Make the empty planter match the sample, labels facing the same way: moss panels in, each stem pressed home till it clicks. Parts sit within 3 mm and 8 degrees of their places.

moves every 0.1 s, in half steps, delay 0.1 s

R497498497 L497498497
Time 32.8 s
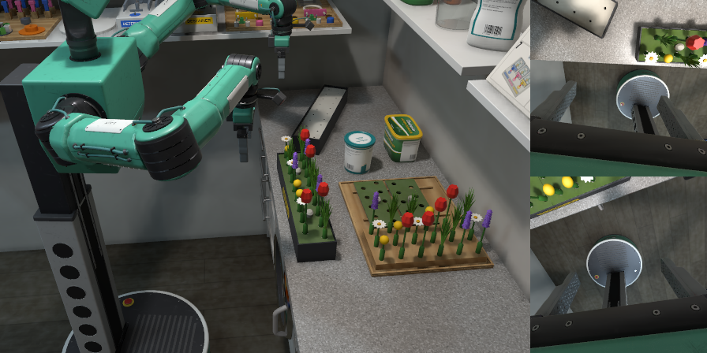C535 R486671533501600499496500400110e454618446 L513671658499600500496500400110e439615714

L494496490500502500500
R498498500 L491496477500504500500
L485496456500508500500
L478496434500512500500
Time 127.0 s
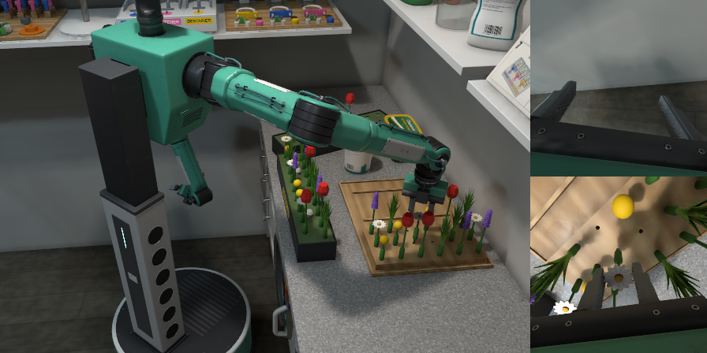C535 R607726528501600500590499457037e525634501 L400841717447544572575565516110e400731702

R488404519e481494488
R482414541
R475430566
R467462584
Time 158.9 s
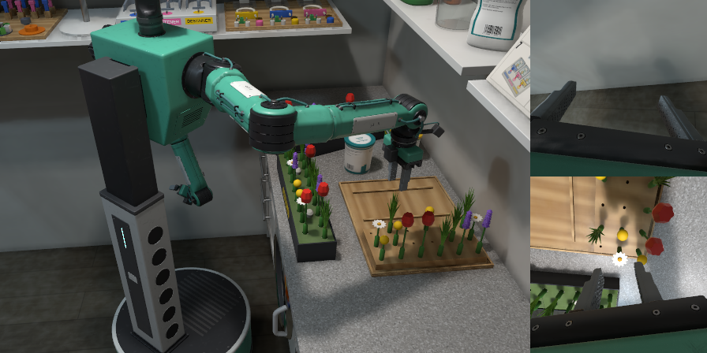C535 R588698525501600501536500407042e503631489 L400841717447544572575565516110e400731702

R521538448e517514505
R510542474e512514503
R503532490e512508503
R498516499498500499500e508504502
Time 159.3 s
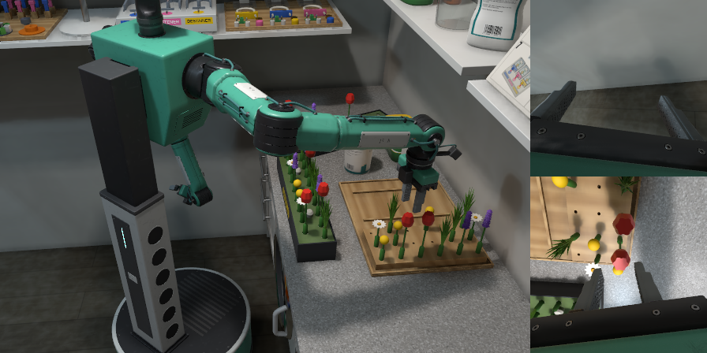C535 R594706513500600501534501406042e505633490 L400841717447544572575565515110e400732703

Re504502501
hold
R496498499
hold
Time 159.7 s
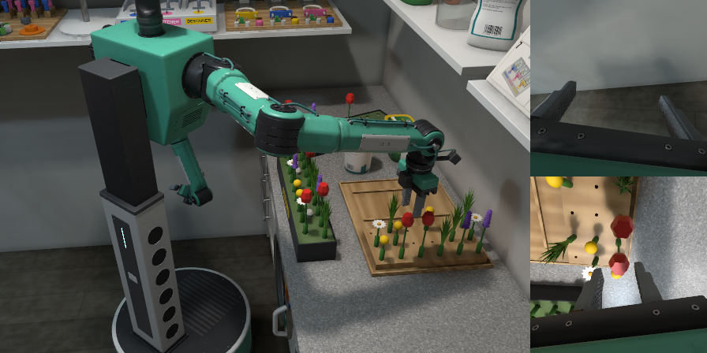C535 R594708513500600500534500406042e506634490 L400841717447544572575565516110e400731702

hold
R494512498
R492528498
R494538500
R496542501
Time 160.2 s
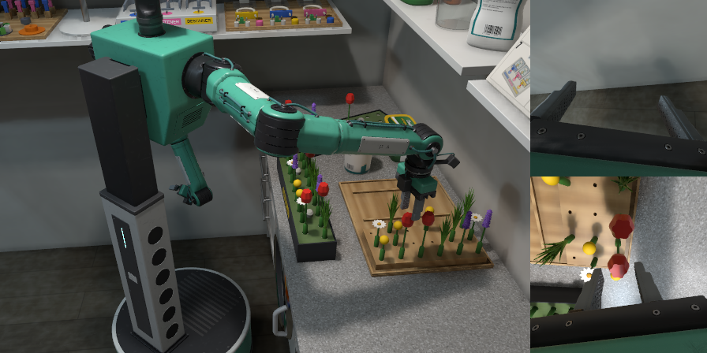C535 R594712513500600500534500406042e506634490 L400841717447544572575565515110e400731702

R496534499
R498522499
R496508499
R496500499
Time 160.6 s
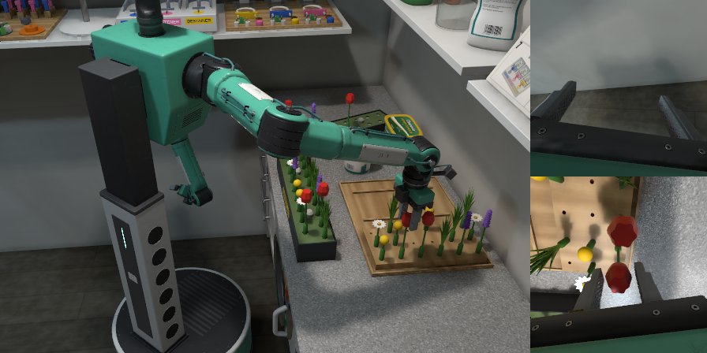C535 R593720513500600500534500406042e508635491 L400841717447544572575565515110e400731702

hold
R498498501500500500460
R498498501500500500460
R496498499500500500469
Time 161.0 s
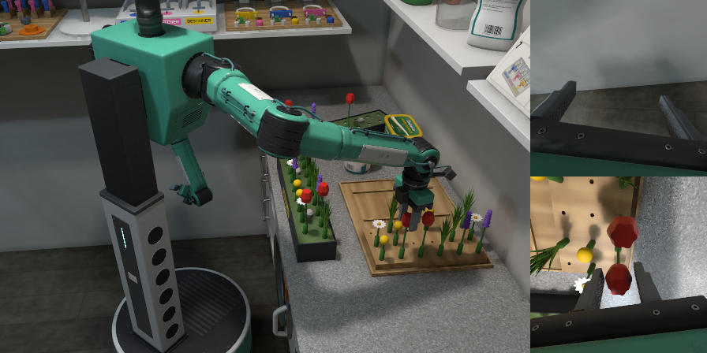C535 R593720513500600500534500406031e508635491 L400841717447544572575565516110e400731702

hold
R496496499
R498484499
R498466501e491504495
R495442503e485498494
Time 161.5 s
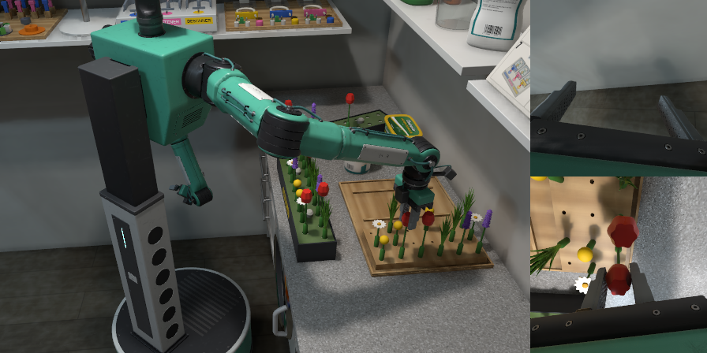C535 R593719513500600500534500406030e508635491 L400841717447544572575565516110e400731702

R493420504
R485408516
R476404533
R462420553
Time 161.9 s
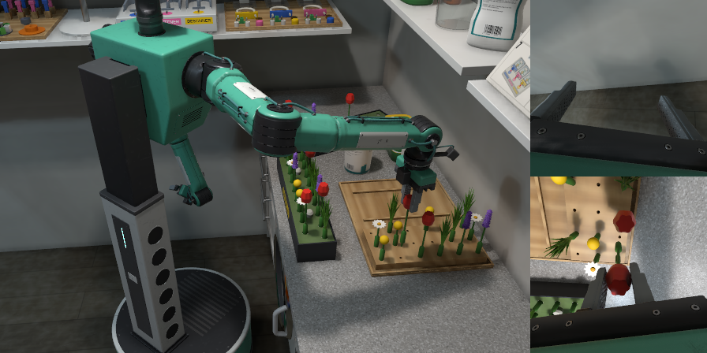C535 R592703514500600500534500406030e504632489 L400841717447544572575565516110e400731701

R448442570
R441466583e481496494
R439484588
R442496593
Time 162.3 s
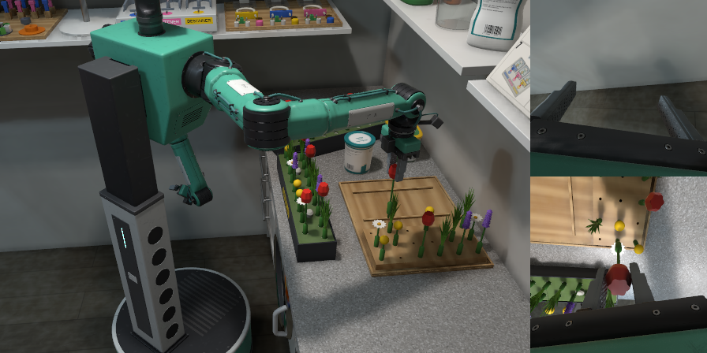C535 R584690526500600499534499406030e499629488 L400841717447544572575565516110e400731702

R446500599
R453502603502502501500
R459504605e544508515
R465504604502504501500e556516521
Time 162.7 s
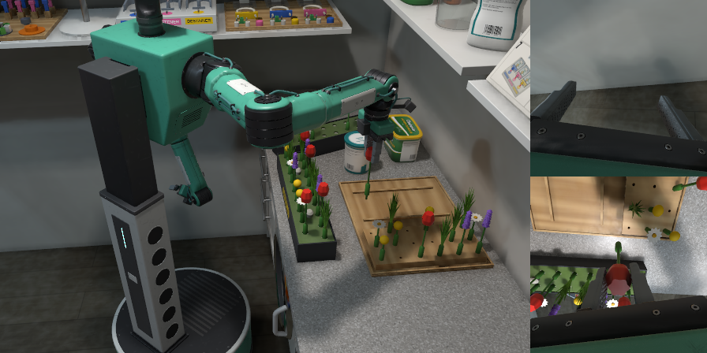C535 R571689550500600499533499406030e502628489 L400841717447544572575565516110e400731702

R473504607e569516528
R477504608500504500500e579520536
R479504608500506500500
R481504609
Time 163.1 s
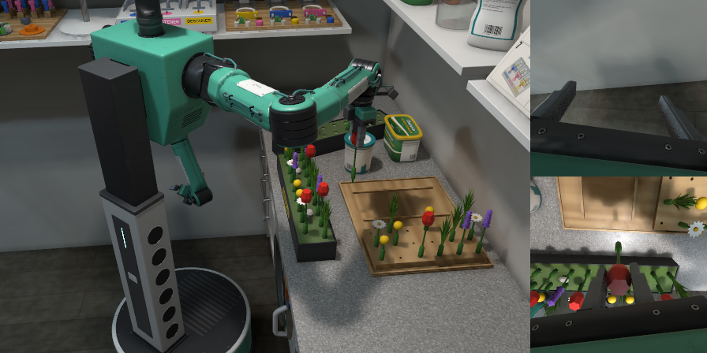C535 R565691574500600499530499405030e516631496 L400841717447544572575565516110e400731702

R479504608502504499500
R479504606502504499500
R479504606500504500500
R479504608500504500500
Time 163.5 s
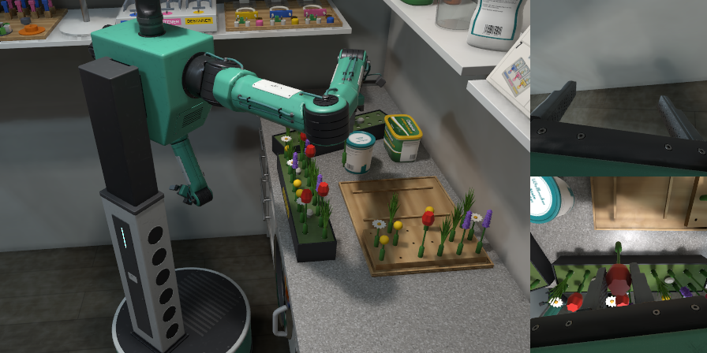C535 R562692598500600500527500404030e536638509 L400841717447544572575565516110e400731702

R477502608502504501500
R470502604502504501500
R464500602501504498500
R460498601501504498500e554536614
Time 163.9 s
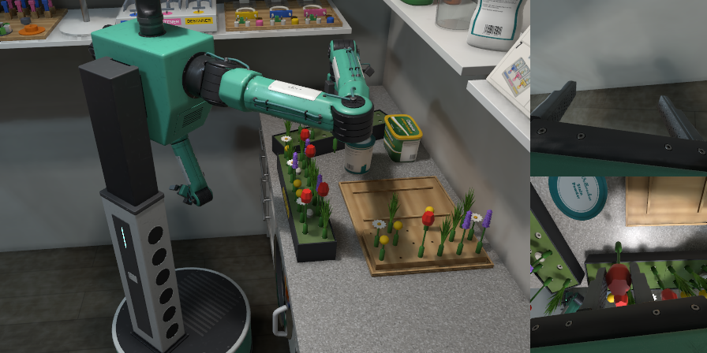C535 R557693622500600500524500403030e553648530 L400841717447544572575565515110e400731702

R454498601500504500500e547526611
R447496597500504500500e537526615
R438496592500506500500
R431496586
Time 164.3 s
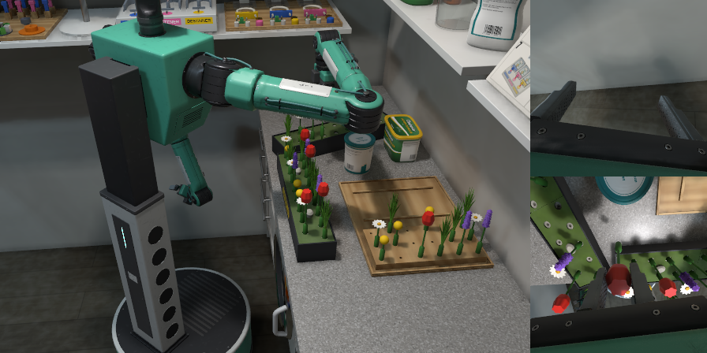C535 R548693644500600499520499402030e564655555 L400841717447544572575565516110e400731702

R428500577502504499500
R443522554
R464542531
R482542513
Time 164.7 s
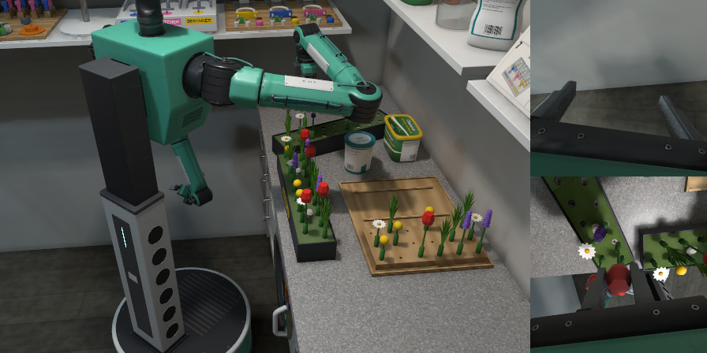C535 R534694661501600500517499401030e567660577 L400841717447545572575565515110e400731702

R493526502
R496512499
R496502499
hold
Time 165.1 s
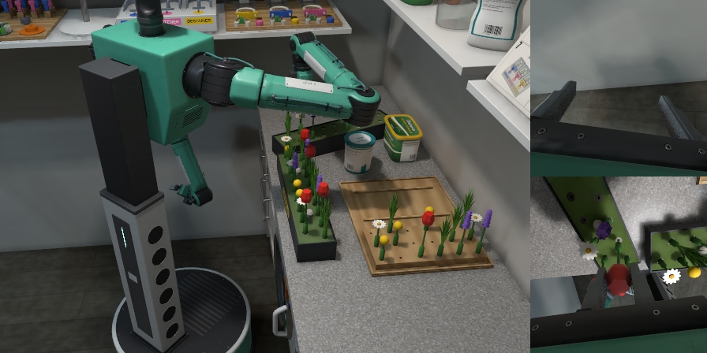C535 R532701662501600500517500401030e566664579 L400841717447544572575565516110e400731702

hold
R498510499
R496522499
R496524499
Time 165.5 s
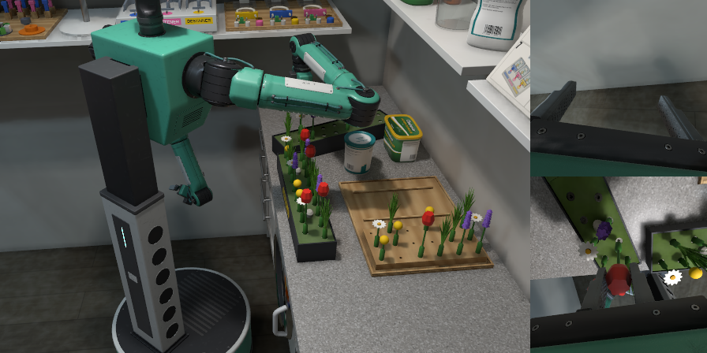C535 R532703663500600500517500402030e566664578 L400841717447544572575565516110e400731702

R496520499
R496518499
R496518499500502500500
R498522499
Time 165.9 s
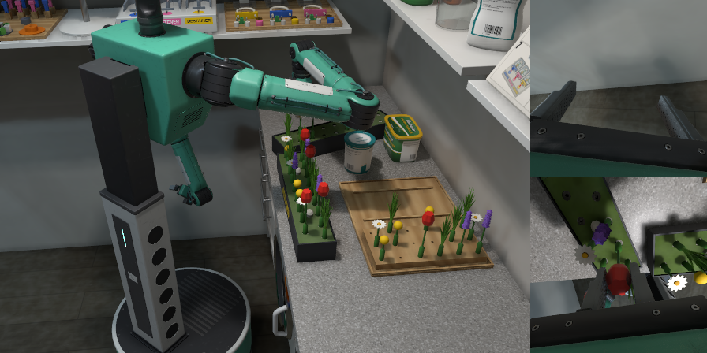C535 R532708662500600500517500401030e566666578 L400841717447544572575565516110e400731702

R498524499
R496526499
R496526499
R496526499
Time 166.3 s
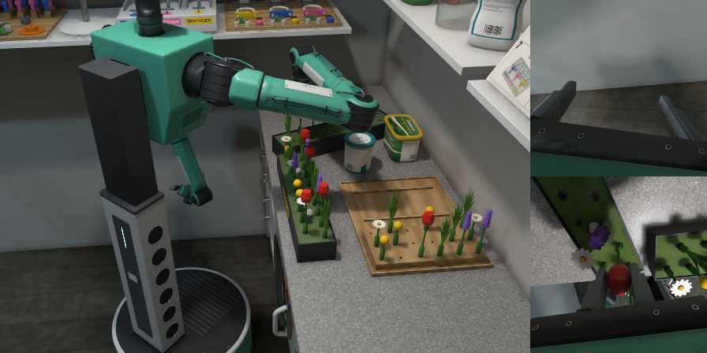C535 R532712662501600500516500401030e565668577 L400840717447544572575565516110e400731702

hold
hold
R496522499
R496520499
R496508499e501494502
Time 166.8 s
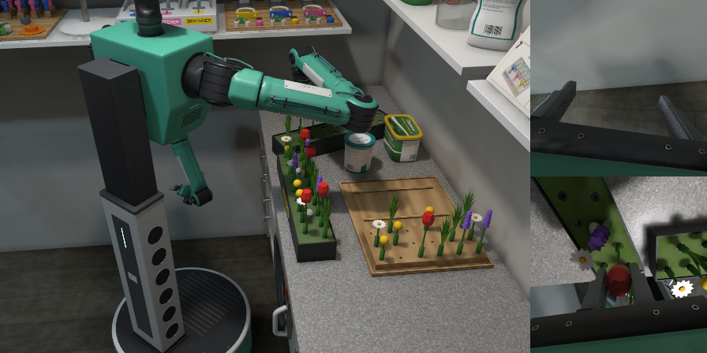C535 R532712662501600501516500401030e565668577 L400841717447544572575565516110e400731702

R498496499e501492502
R496494499
hold
hold
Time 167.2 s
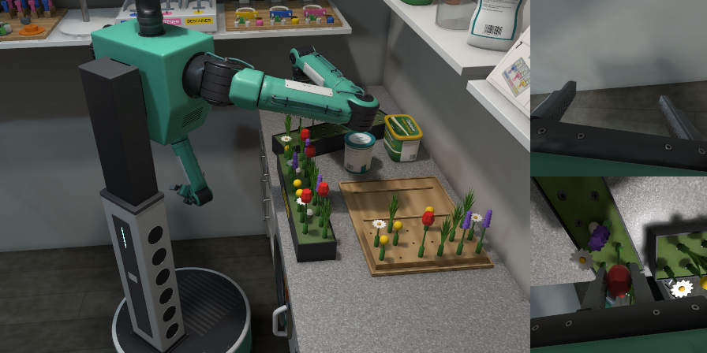C535 R532712662500600500516500401030e566667577 L400841717447544572575565516110e400731702

hold
R498492501500500500510
R498492501500500500509
R496494499
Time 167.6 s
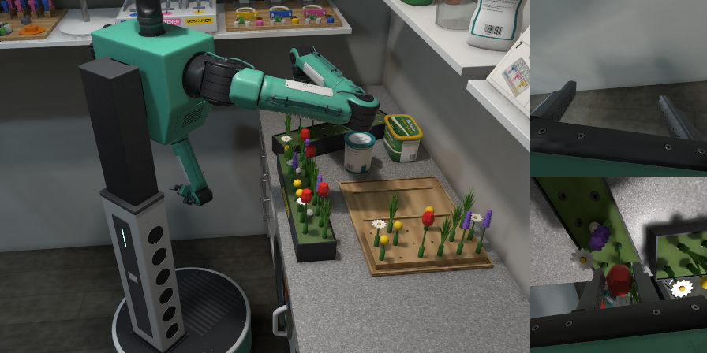C535 R532712663500600501516501401040e566667577 L400840717447544572575565516110e400731702

hold
R496498499
R498486499
R498468499
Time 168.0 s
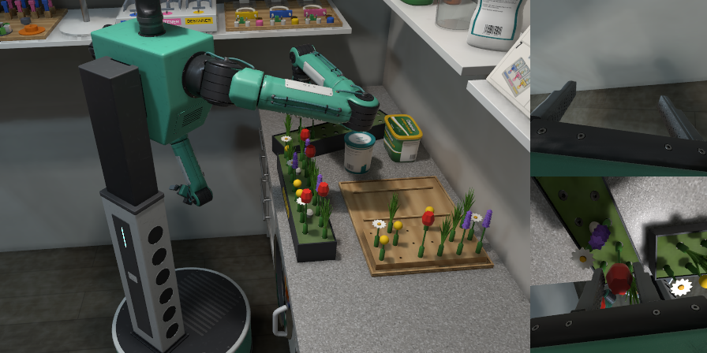C535 R532712663500600500516500401039e566667577 L400841717447544572575565516110e400731702

R499446498
R503430490498498499500
R522442461498492499500
R540466428500488500500
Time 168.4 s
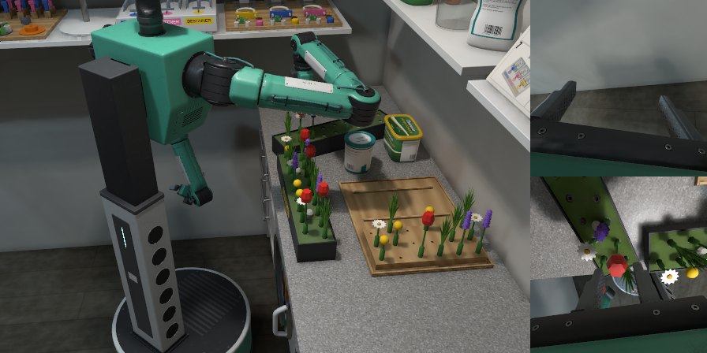C535 R533699661500600500518500402039e566663577 L400841717447544572575565515110e400731702

R550480408500486500500
R553490403500486500500
R548496406500486500500
R546498405500486500500
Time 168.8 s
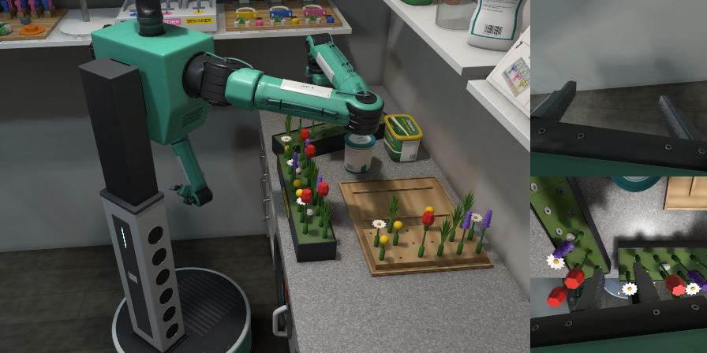C535 R545696641500600500528500404039e564657555 L400840717447544572575565516110e400731702

R542500404498484499500
R541504402498484499510
R540506399500486500500
R533508399500486500500
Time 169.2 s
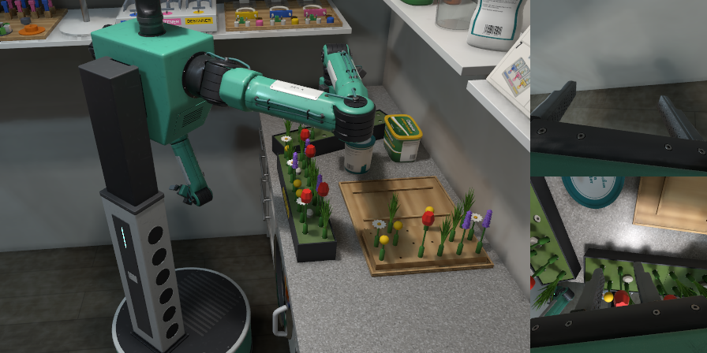C535 R555697619500600500539500408049e553648530 L400841717447544572575565516110e400731702

R530510398498486499500e432458418
R530512398498486499500e429460427
R528514398500486500500e426460433
R524518397500484500500
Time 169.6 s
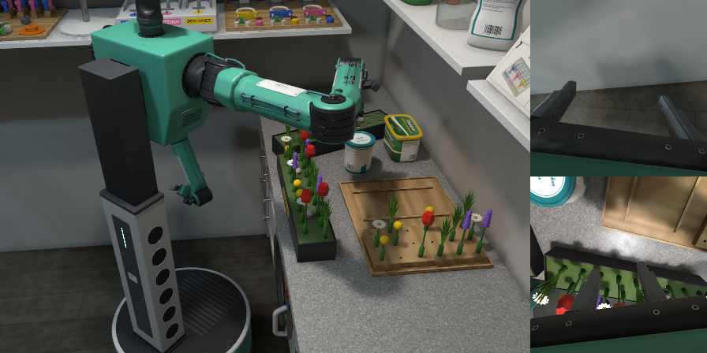C535 R562700597500600500549500413049e537638510 L400841717447544572575565516110e400731702

R521520398500484500500
R520520395498486499500
R519518397499486498500
R519518397501486498500e438480469
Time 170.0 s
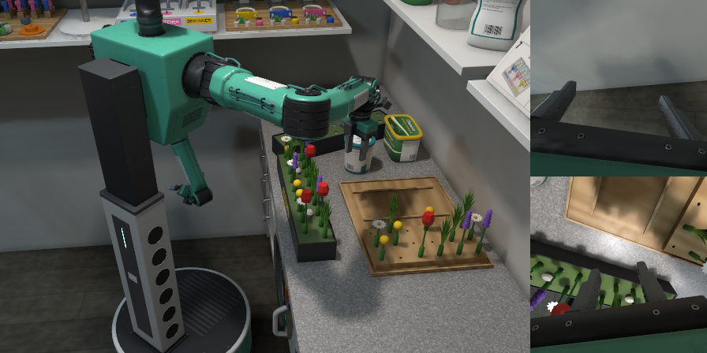C535 R568705574500600500559500419049e521629499 L400841717447544572575565516110e400731702

R519518397500486500500e445488474
R521520398500486500500e456490481
R522520396498486499500e461490484
R520520395498486499500e468494489
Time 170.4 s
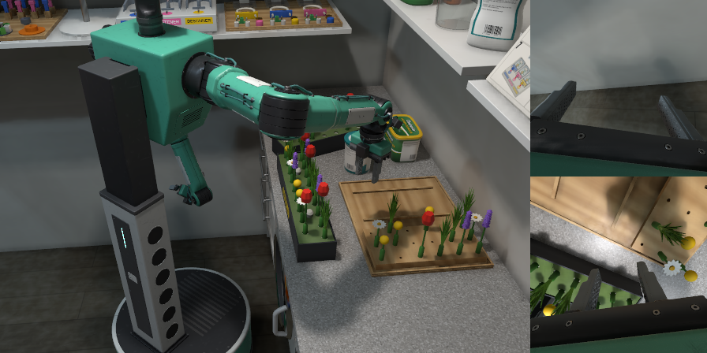C535 R573710551500600500567500426049e508625493 L400840717447544572575565516110e400731702

R519524397500484500500e474496490
R517530405500484500500e483502493
R512542431498490499500e499510498
R506552458e510514501
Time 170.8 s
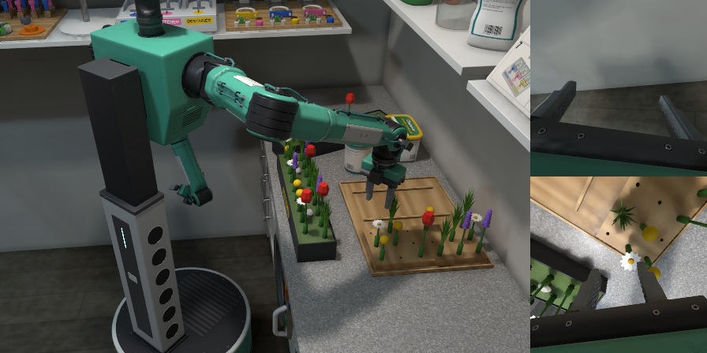C535 R577717529500600500575500434049e502624490 L400841717447544572575565516110e400731702

R503542482499498498500e512514501
R500524494
R496510499
hold
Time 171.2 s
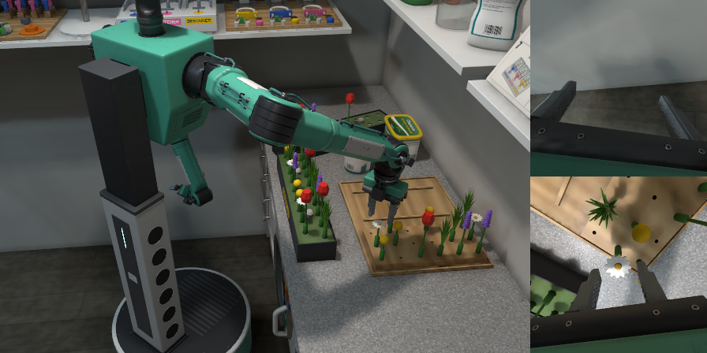C535 R579725526500600500576499435049e504627490 L400841717447544572575565516110e400731702

hold
hold
R498506499
R498516499
R496524499
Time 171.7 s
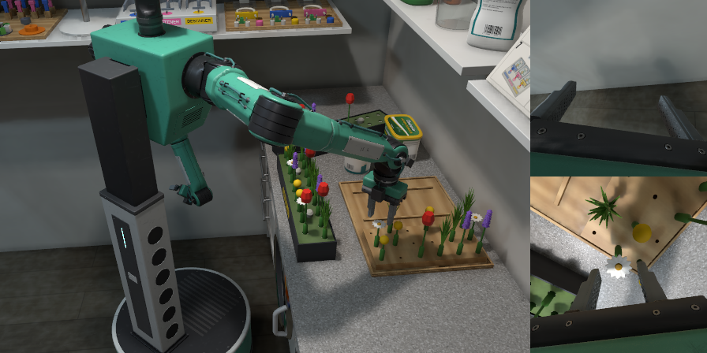C535 R578726526501600500576499435049e504627490 L400841717447544572575565516110e400731702

R496528499
R498522499
R496514499
hold
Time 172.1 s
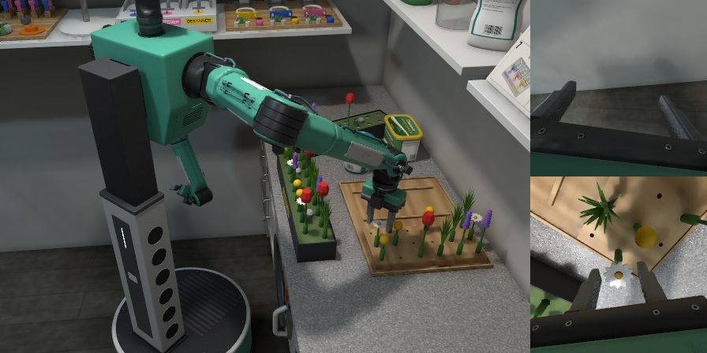C535 R578732526500600500576499435049e507628491 L400841717447544572575565515110e400731702

hold
R498498499502500501460
R498498499502500501460
R498498501500500500460
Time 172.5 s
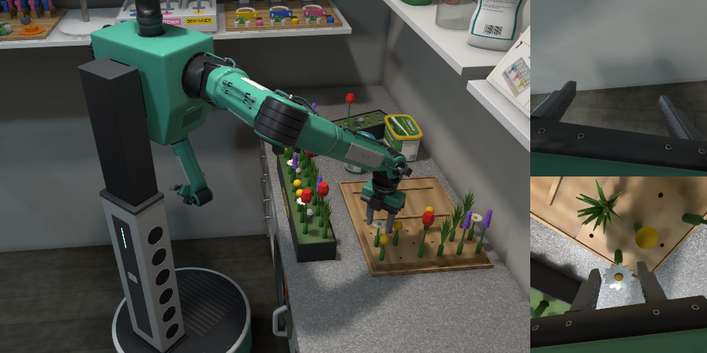C535 R578733526500600500576500435041e507629491 L400841717447544572575565516110e400731702

hold
R496496501
R496484499
R498468501
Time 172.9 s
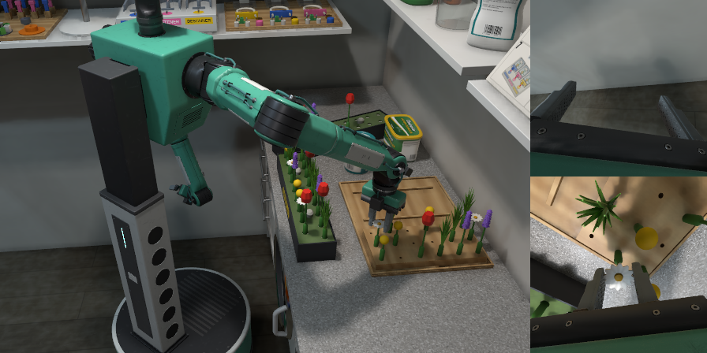C535 R578733526500600500576500435036e507629491 L400841717447544572575565516110e400731702

R495446511
R490436526500498500500
R482450561500496500500e501496502
R478470591500494500500e521506508
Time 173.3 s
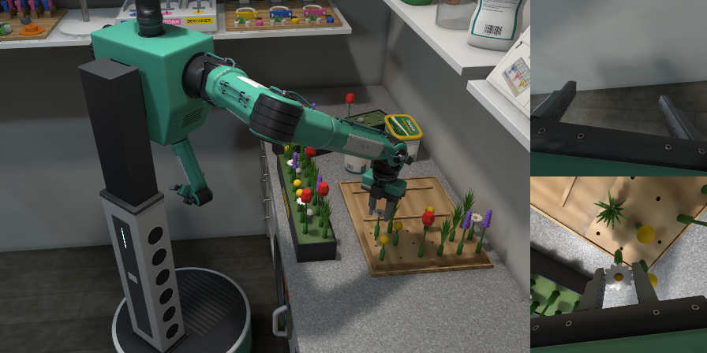C535 R578725527500600500576500435036e504626491 L400840717447544572575565516110e400731702

R476480605500494500500e530506511
R475484607502494501500e539508516
R474484605502494501500e541510516
R472482602500494500500e550516523
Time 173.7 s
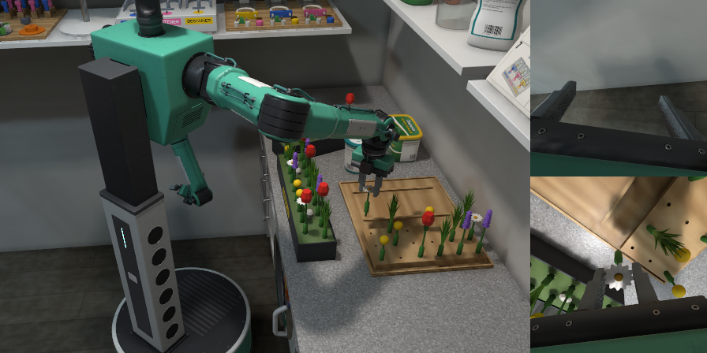C535 R573718550500600500579499439036e509627493 L400841717447544572575565516110e400731702

R472482604500492500500e553522524
R474482605502492501500e558524529
R474482605502494501500e564530537
R474482605500494500500
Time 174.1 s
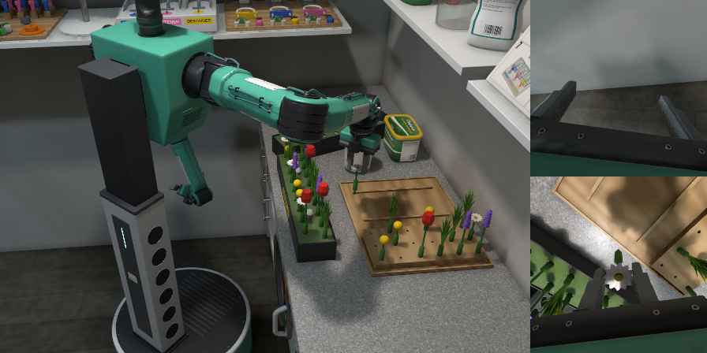C535 R568714573500600500583500443036e521631498 L400841717447544572575565516110e400731702

R476482605500494500500
R476484605502494501500
R475484607502492501500
R479482606500492500500
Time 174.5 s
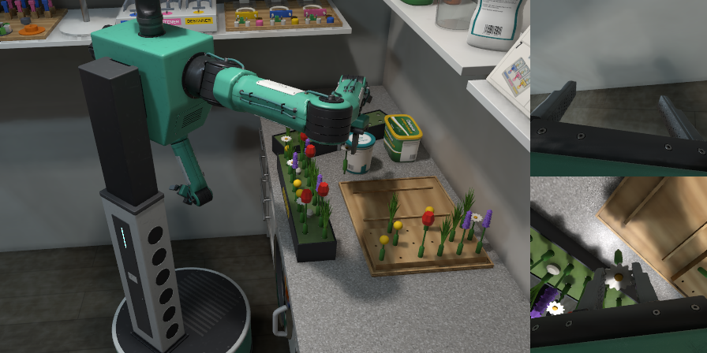C535 R563711597500600500585500447036e537639510 L400841717447544572575565516110e400731702

R483482608500494500500
R485484608500494500500
R488484607500492500500
R490484607502492499500e553530603
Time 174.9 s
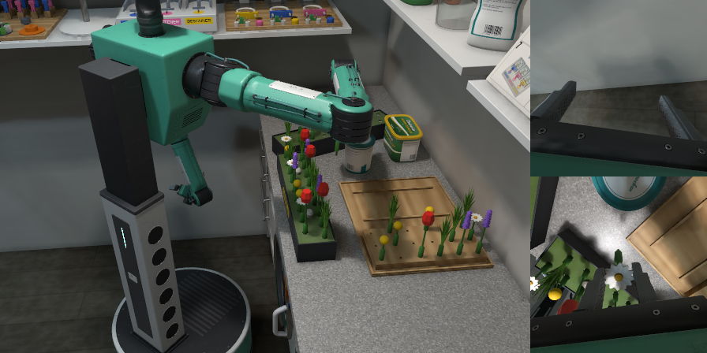C535 R560707618500600500587500451036e553649529 L400841717447544572575565516110e400731702

R492484606502494499500
R496484607500494500500
R498486606500494500500
R500486606501494498500
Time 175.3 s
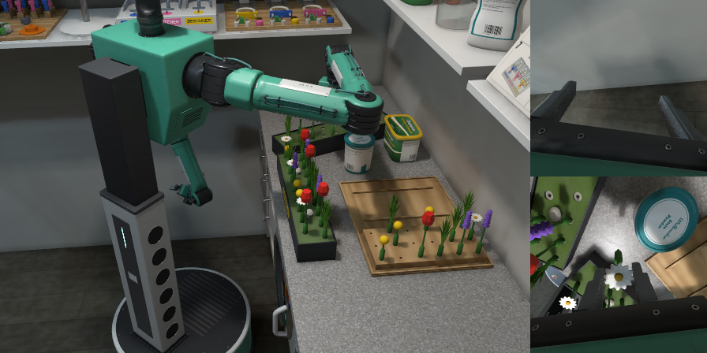C535 R559704645500600500590500457036e563655553 L400841717447544572575565516110e400731702

R503486605501492498500
R507486606502492499500
R513486606502494501500
R522488602500494500500e499494604
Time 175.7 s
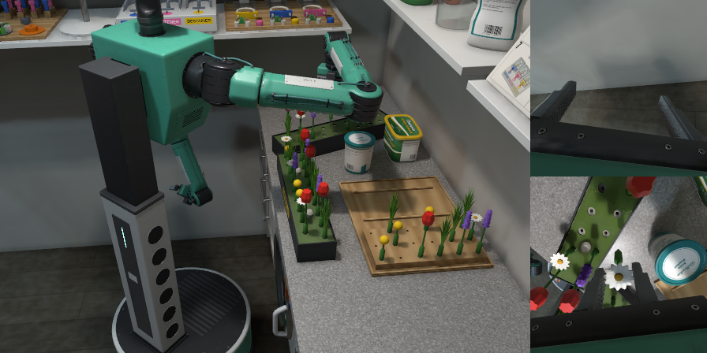C535 R560701669500600500592500462036e567659577 L400841717447544572575565515110e400731702

R537490596501496498500
R551494588
R567512571502498499500
R570532552
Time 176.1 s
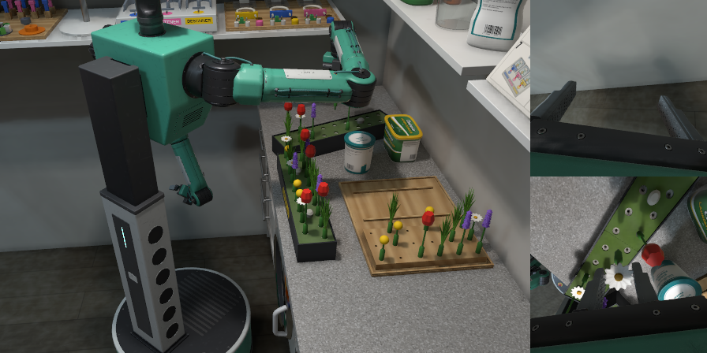C535 R569699691499600499593500464036e566658599 L400841717447544572575565515110e400731702

R550552529
R524562511
R508552500
R501530496
